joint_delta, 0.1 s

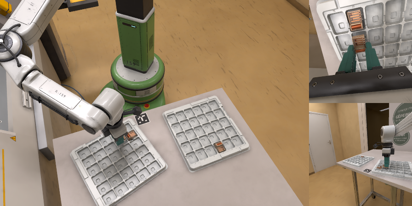R joints 7 75 -104 89 -105 76 -63, 685 313 51, 0 0 -100, 52 86 0, 25. Torso joints 568. Camera 1007 599 856, -53 -23 -82, -40 91 1

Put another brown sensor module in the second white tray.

R499495496496496495499475
